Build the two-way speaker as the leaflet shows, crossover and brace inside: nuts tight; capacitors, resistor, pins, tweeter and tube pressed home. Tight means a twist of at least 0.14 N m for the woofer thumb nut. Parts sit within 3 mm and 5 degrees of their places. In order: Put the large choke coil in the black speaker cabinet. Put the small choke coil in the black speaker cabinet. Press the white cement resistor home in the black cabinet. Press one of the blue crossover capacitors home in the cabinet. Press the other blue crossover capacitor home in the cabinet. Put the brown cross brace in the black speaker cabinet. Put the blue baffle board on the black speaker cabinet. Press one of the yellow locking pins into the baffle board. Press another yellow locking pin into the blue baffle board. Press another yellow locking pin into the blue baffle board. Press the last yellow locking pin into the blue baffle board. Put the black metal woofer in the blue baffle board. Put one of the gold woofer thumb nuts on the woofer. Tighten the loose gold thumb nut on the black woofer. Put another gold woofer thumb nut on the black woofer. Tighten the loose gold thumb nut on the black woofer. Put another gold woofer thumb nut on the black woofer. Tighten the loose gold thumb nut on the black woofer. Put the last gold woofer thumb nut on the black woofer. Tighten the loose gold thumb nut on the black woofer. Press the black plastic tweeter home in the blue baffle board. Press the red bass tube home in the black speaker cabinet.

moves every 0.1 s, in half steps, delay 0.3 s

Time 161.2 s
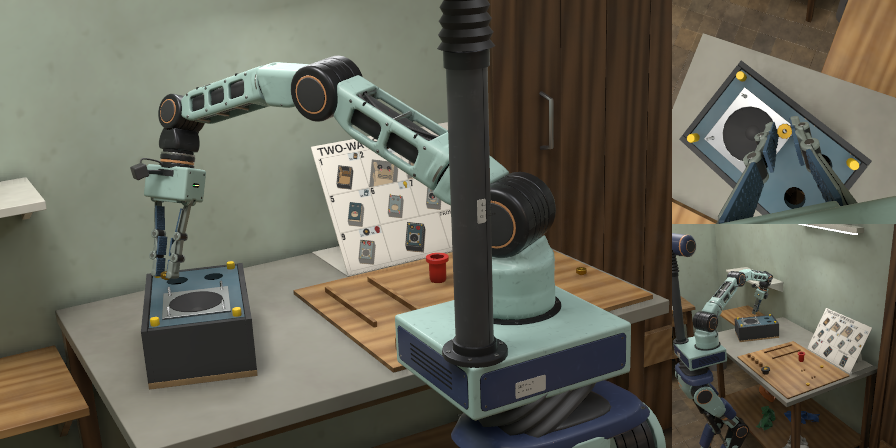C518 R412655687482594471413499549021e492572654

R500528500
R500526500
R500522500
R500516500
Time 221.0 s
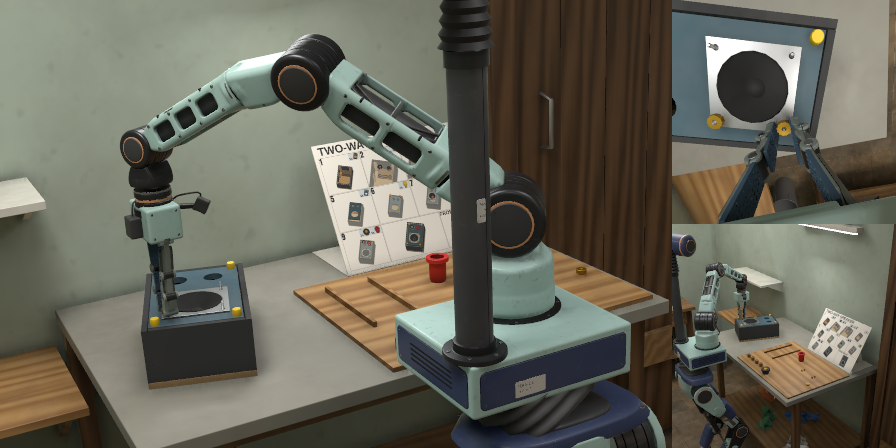C518 R415663663499600500539500408019e486560622

R500500500500552500500
R500500500500526500500
hold
hold
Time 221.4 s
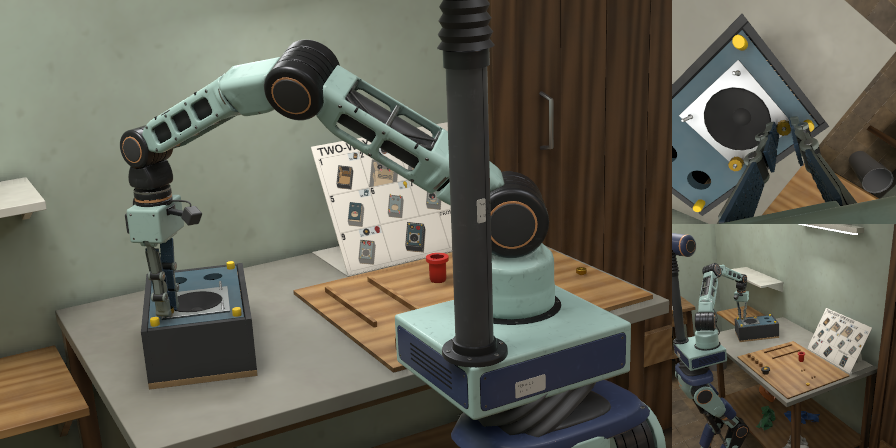C518 R415663663500600500469500405019e484562617

R500500500500500500510
R500500500500500500506
hold
hold
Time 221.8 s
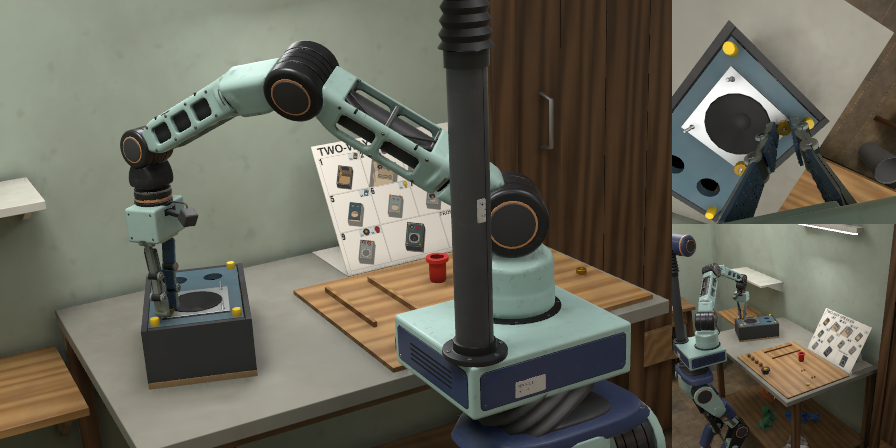C518 R415663663500600500462500408019e484562617

R500500500500492500500
R500496500500450500500
R500492500500406500500
R500492502502384500500
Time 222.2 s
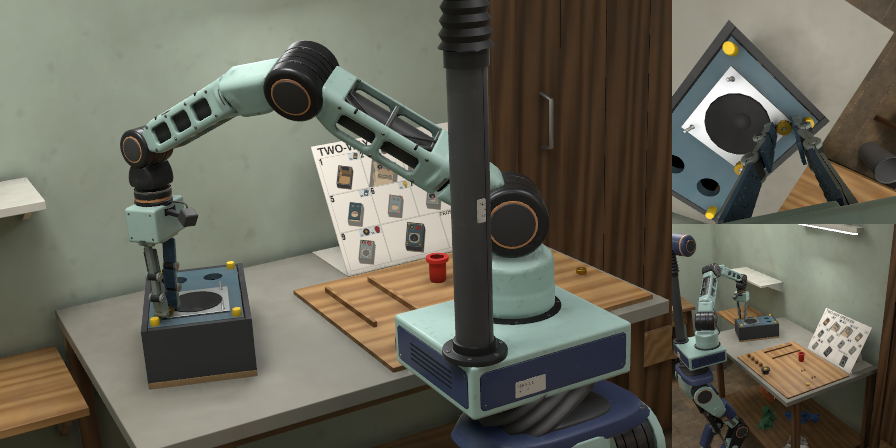C518 R415663663500600500464500407026e484562617

R500496500500382500500
R500498500500382500500
R500500502500382500500
R500500500500380500500
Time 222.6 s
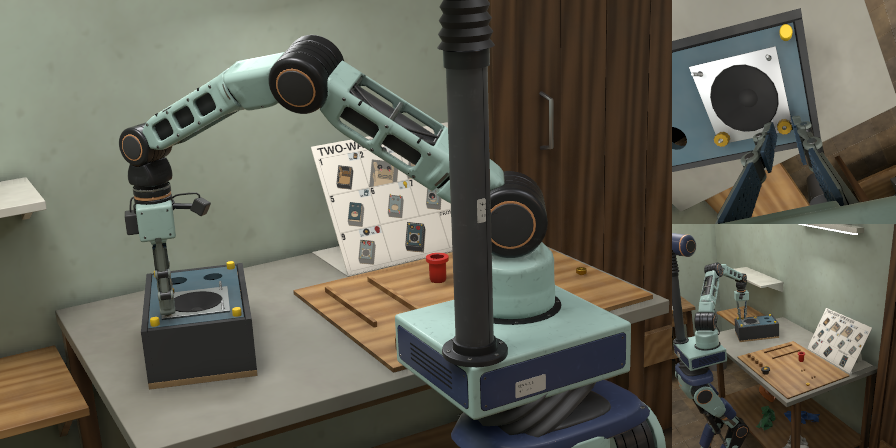C518 R415662663500600500530500405026e486560620

R498500500500380500500
R500500500500380500500
R500500500500382500500
R500500500498382500500
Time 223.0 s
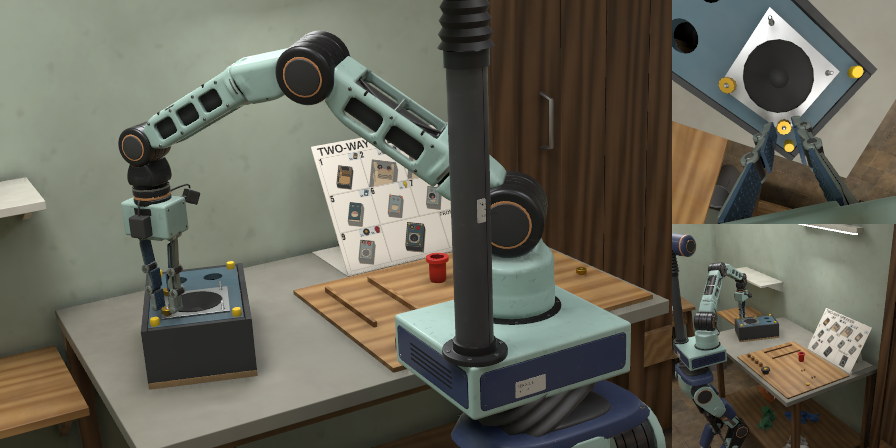C518 R415662663500600501593500463026e488559626

R500500500498382500500
R500500500500382500500
R500500498500380500500
R500500498500380500500
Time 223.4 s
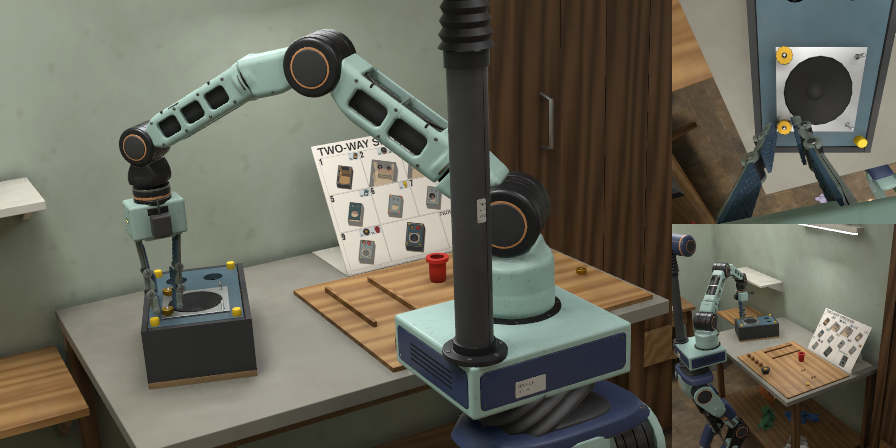C518 R415662663500600500581500558026e491558633

R500502502500382500500
R500500500500380500500
R500500500500382500500
R500500500500380500500
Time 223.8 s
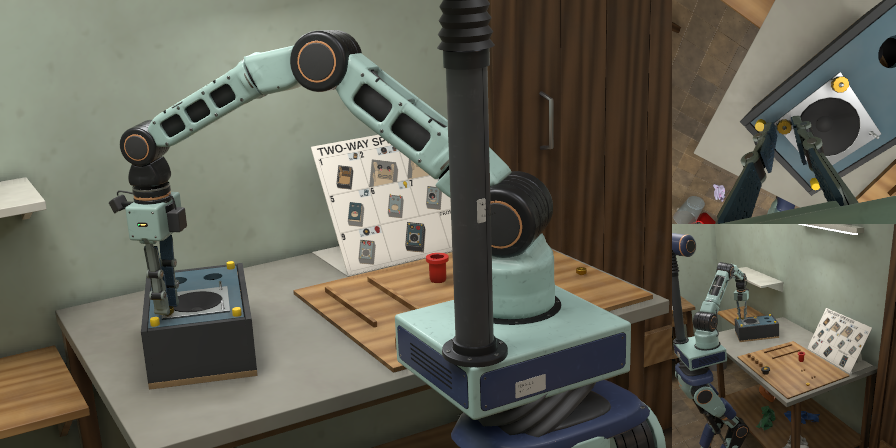C518 R414662662499600500516500599026e493558638

R500502500500384500500
R500506500500402500500
R500508500500426500484
R500506500500460500500
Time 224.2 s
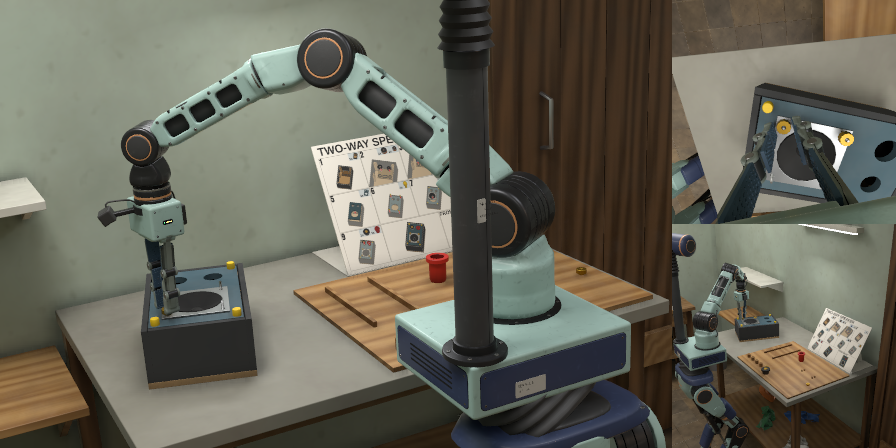C518 R414662662499600500434499575026e495560644

hold
hold
hold
hold
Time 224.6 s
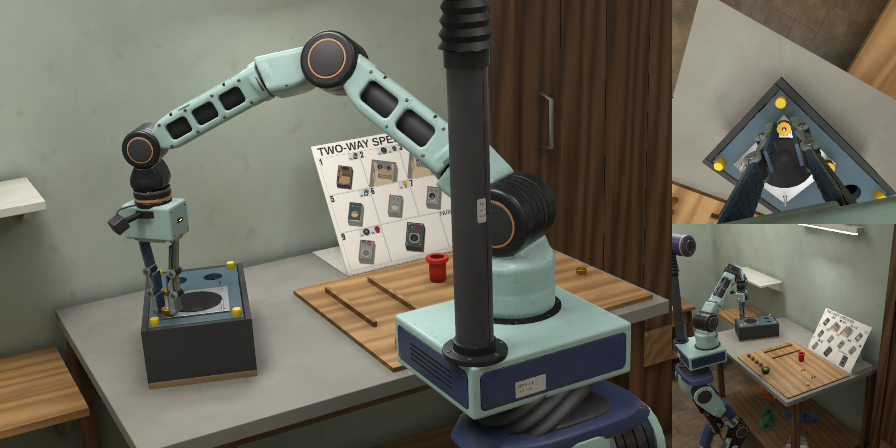C518 R414663662499600500407499538020e496561648

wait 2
R500502500500550500500
R500502500500600500500
R500502500500618500500
R498502500500618500500
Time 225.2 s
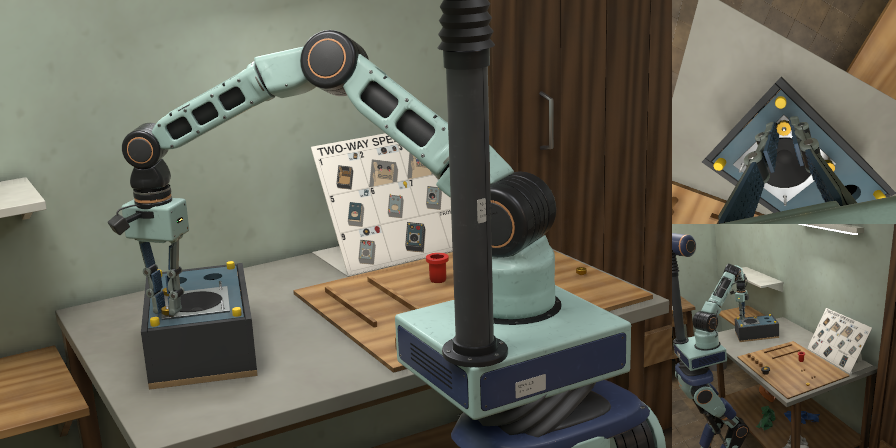C518 R414663662499600500408499538019e496561648

R498502500500620500500
R498502500500618500500
R500502500500618500500
R500502500500618500500
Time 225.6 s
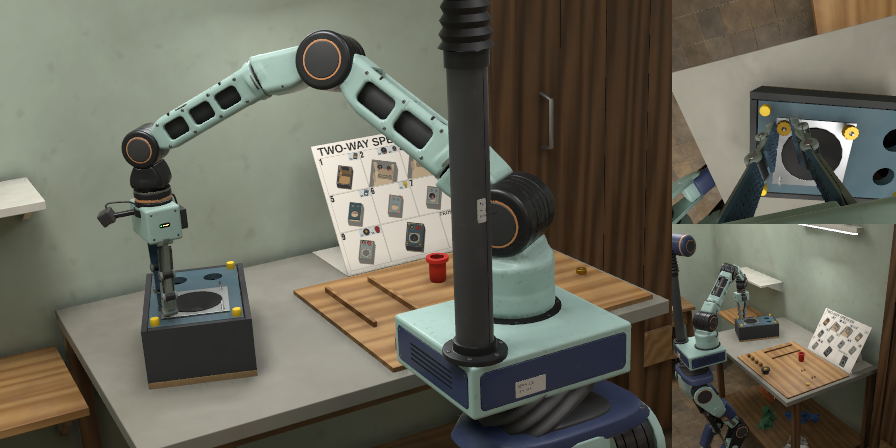C518 R414663662499600500464500593019e494560642

R500502500500618500500
R500502500500618498500
R500502500500618498500e485504466
R500502500500620500500
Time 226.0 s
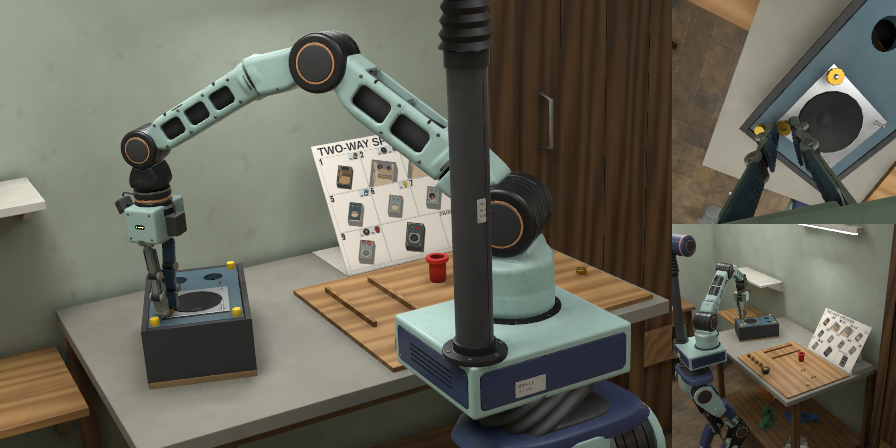C518 R415663662499600500550500586019e492558636

R500502500502618500500
R500502500500620500500
R500502500500620500500
R500502500500620500500
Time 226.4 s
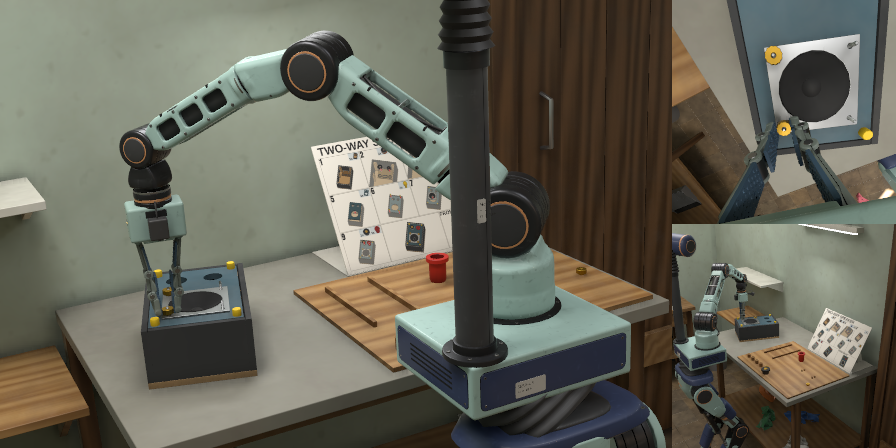C518 R415663663500600500599500516019e489559630

R500502500500618498500
R500502500500618498500
R500502500500618498500
R500502500500618500500
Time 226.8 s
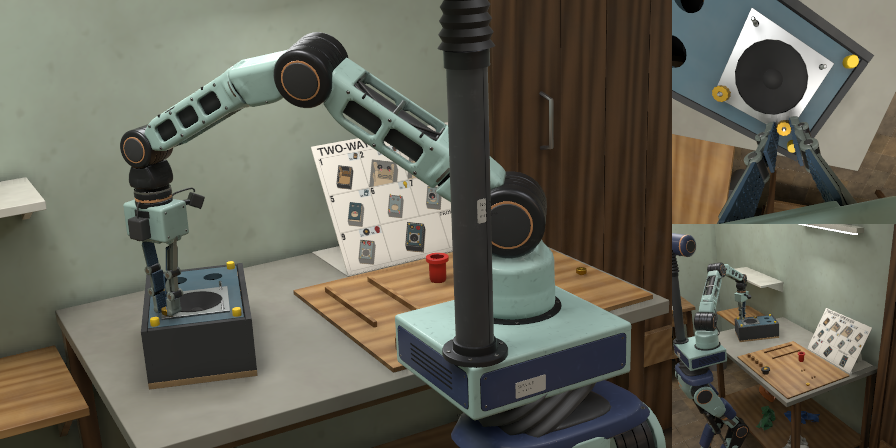C518 R415663663499600500574500433019e487559624

R500502500500596500500
R500502500500572498500
R500502500500538498500
R500502500500512500500
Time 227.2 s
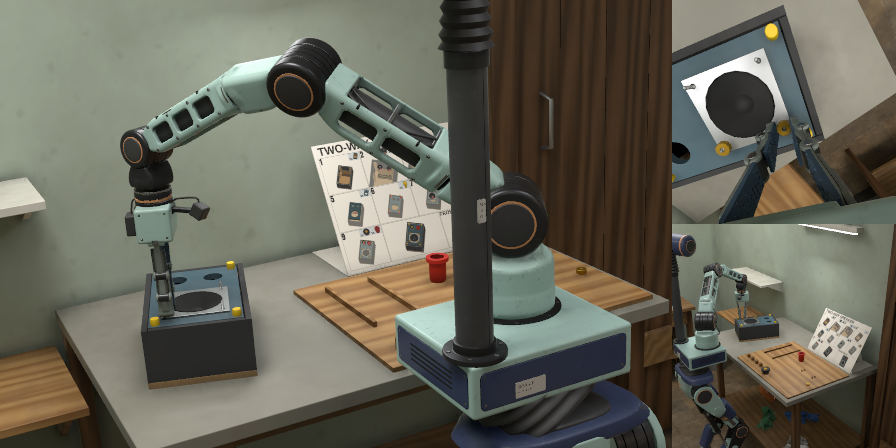C518 R415663663499600500495500400019e485561618

hold
hold
R500502500502500500510
R500502500502500500506
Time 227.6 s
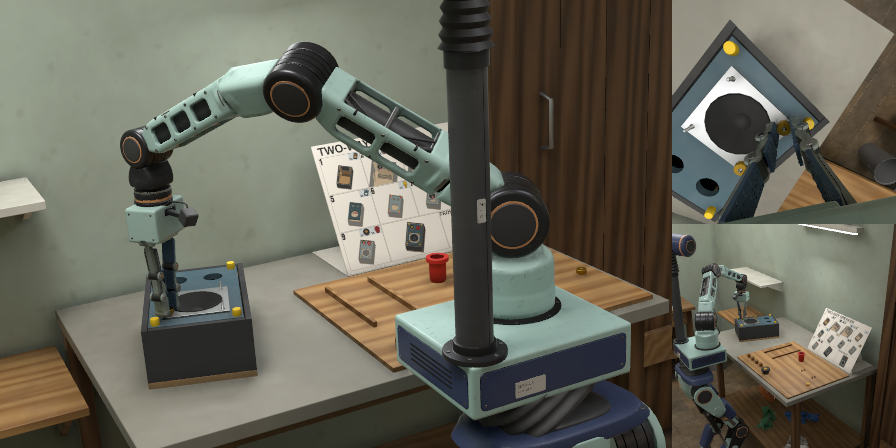C518 R415663663500600500462500407019e484562616

hold
hold
R500498500500490500500
R500494500500450500500
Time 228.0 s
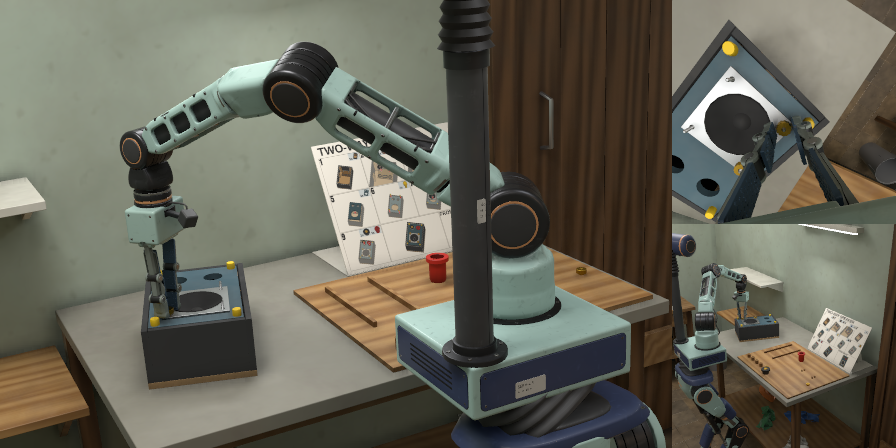C518 R415664663500600501462501408026e484562616

R500492500500406500500
R500492500500386500500
R500496500500380500500
R498498502500380500500
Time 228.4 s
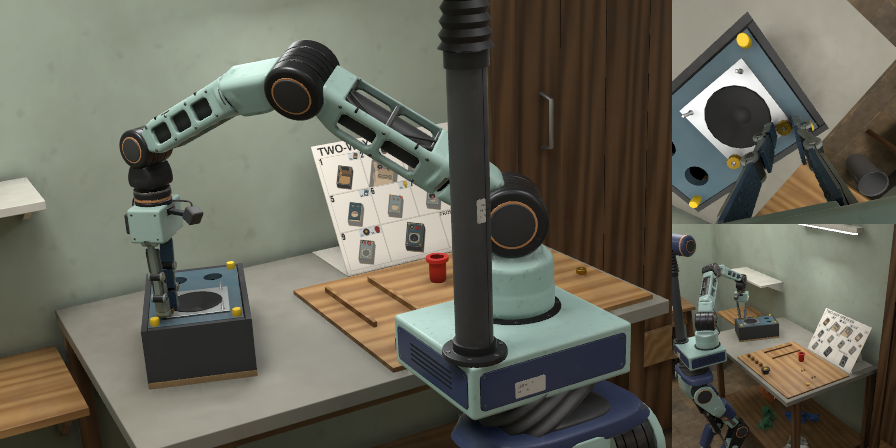C518 R415663663500600501486501401026e484562617

R498500502500380500500
R500500500500380500500
R500500500500380500500
R500500500500380500500
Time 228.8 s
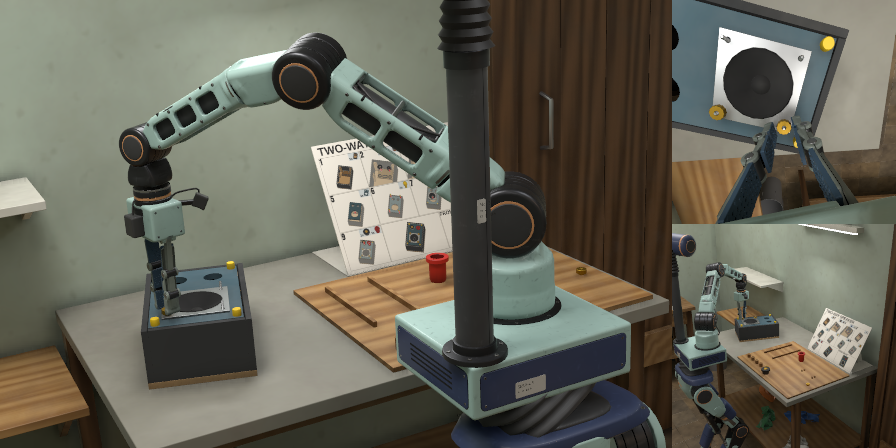C518 R415662663500600501569501427026e487559622

R500500500500380498500
R500500500500382498500
R500500500500380500500
R500500500498380500500
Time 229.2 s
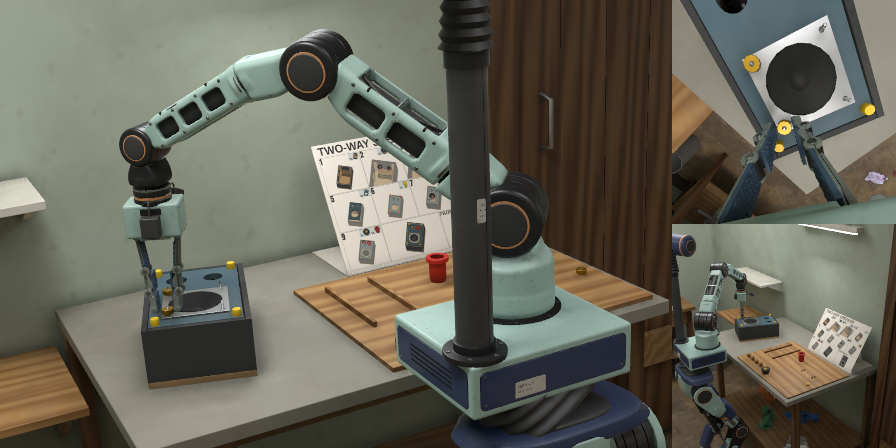C518 R415662663500600501600500507026e489558628

R500500500500382500500
R500502500500380500500
R500500498500382500500
R500500500500380500500
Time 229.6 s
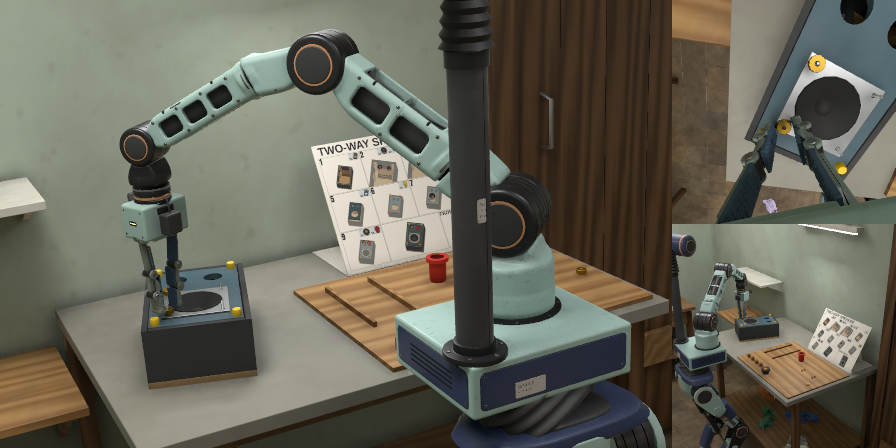C518 R415662663499600501556500583026e492558634

R500500500500384500500
R500500500500384500500
R500502498500386500500
R500506500500402500500
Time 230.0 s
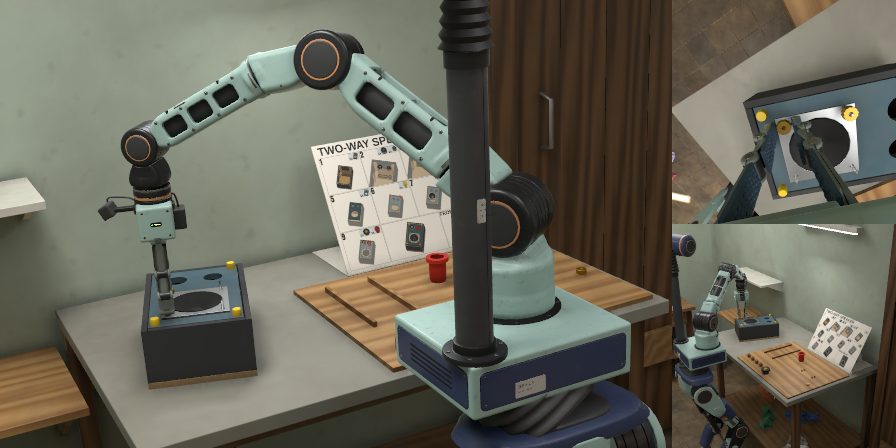C518 R414662662499600500470499595026e494559640

R500508500500428500484
R500506500500460500500
hold
hold
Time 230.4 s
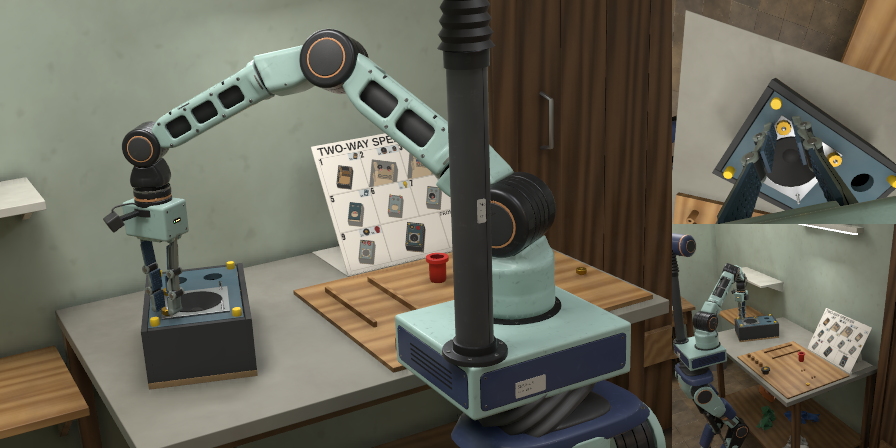C518 R414663662499600500412499548026e496560646

hold
hold
hold
hold
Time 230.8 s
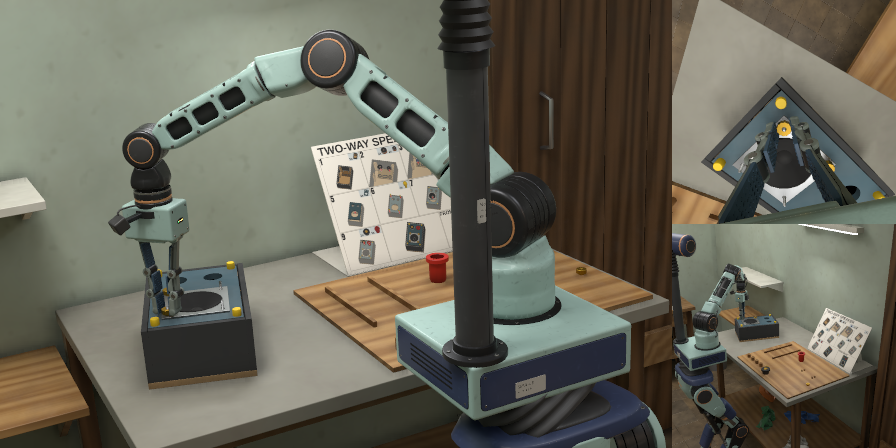C518 R414663662499600500407499537020e496561647

R500502500500548500500
R498502500500596500500
R498502500500616500500
R500502500500614500500
R500502500500614500500
R500502500500616498500
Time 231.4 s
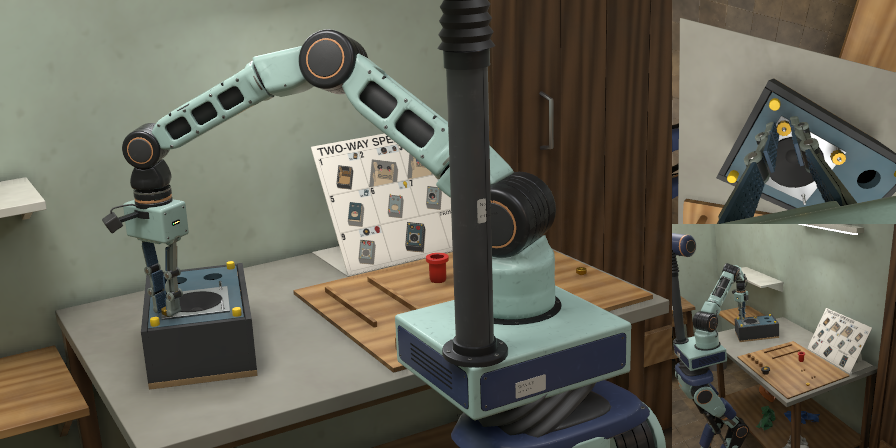C518 R414663662499600500434499575019e495560643

R500502500500616498500
R500502500500614500500
R500502500500614500500
R500502500500616500500
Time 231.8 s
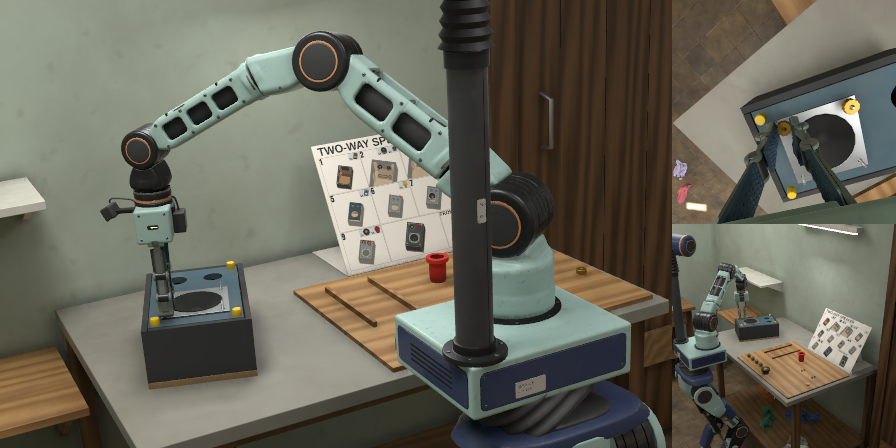C518 R414663662499600500504500600019e493559639

R500502500500616500500
R500502500500614500500
R500502500500614500500
R500502500500616500500
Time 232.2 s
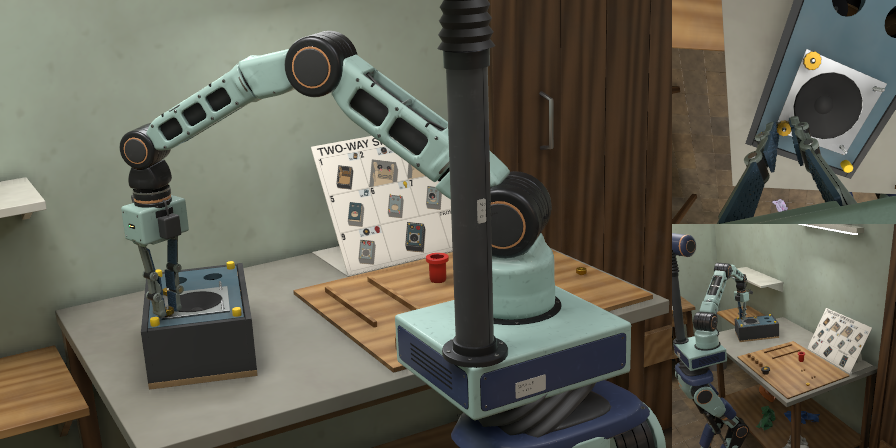C518 R415663663500600500579500562019e491559633

R500502500500614500500
R500502500500618500500e485508466
R500502498500616498500
R500502498500610498500
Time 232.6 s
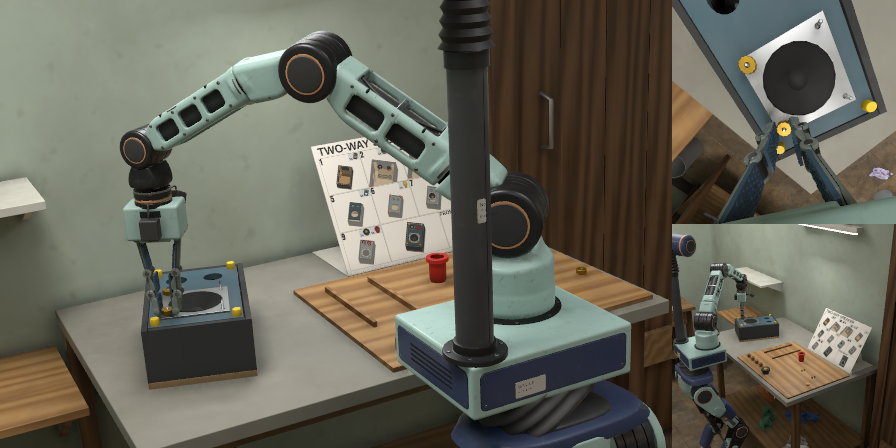C518 R415663663500600500598500482019e489559628

R500502500500584500500
R500502500502554500500
R500502500502524500500
R500502500500508500500
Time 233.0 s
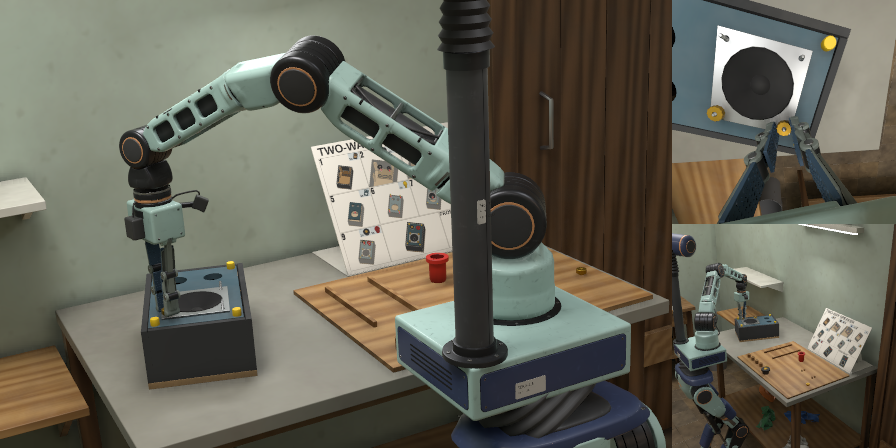C518 R415663663500600500552500415020e486561621

hold
hold
R500500500500500500510
R500500500500500500506
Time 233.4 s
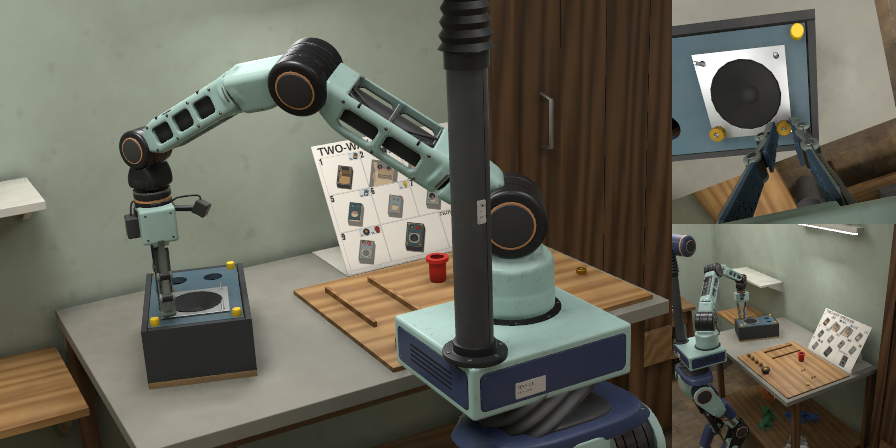C518 R415663663500600501530501404021e485561620

hold
hold
hold
hold
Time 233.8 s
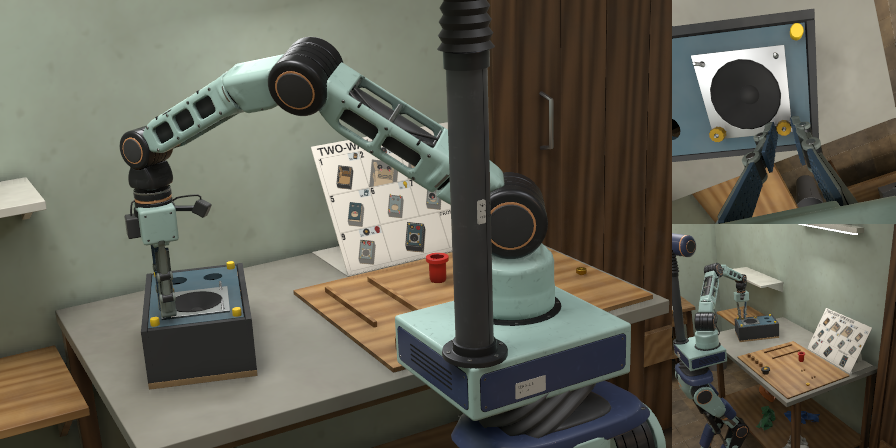C518 R415663663500600501530501404027e486561620

R500486500
R506472503
R532460514500498500500
R560460524500494498500
R588470536500490500500
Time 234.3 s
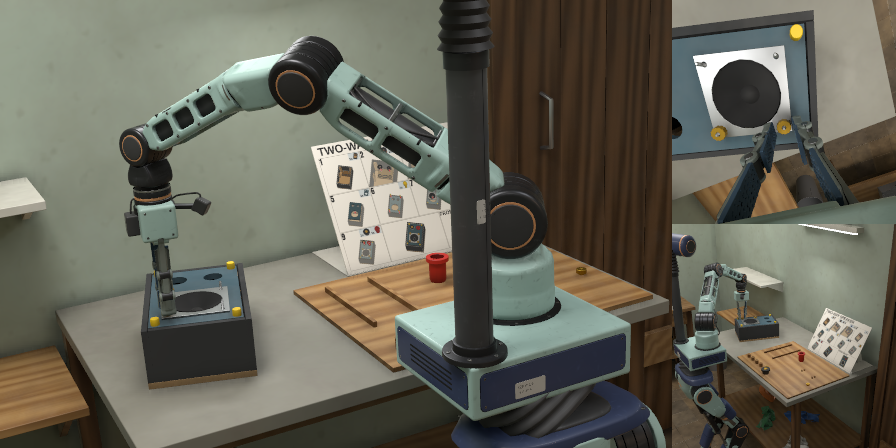C518 R415661663499600501530501404027e486560620

R605490542498486500503
R615502547498486498500
R613508547500486498500
R611512545500486498500
